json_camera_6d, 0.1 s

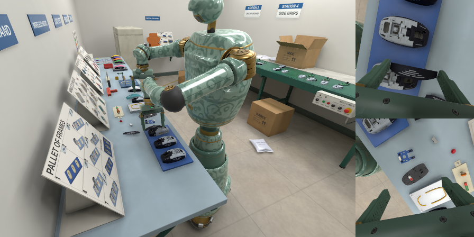R -201 -172 1045, -2 86 50, -99 5 -13, 103. L -127 41 918, 8 96 27, -91 18 -38, 93. Base. Camera 583, 2 -86 -51
{"right": {"position": [-0.201, -0.172, 1.045], "rotation": [0.142, 0.501, -0.854, -0.990, 0.050, -0.135], "gripper": 0.103}, "left": {"position": [-0.127, 0.041, 0.918], "rotation": [0.408, 0.218, -0.886, -0.910, 0.178, -0.375], "gripper": 0.093}, "base": [0.000, 0.000, 0.000]}

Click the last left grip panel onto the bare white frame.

{"right": {"position": [-0.202, -0.172, 1.045], "rotation": [0.141, 0.502, -0.853, -0.990, 0.049, -0.135], "gripper": 0.103}, "left": {"position": [-0.093, 0.049, 0.933], "rotation": [0.418, 0.266, -0.869, -0.906, 0.191, -0.377], "gripper": 0.092}, "base": [0.000, 0.000, 0.000]}
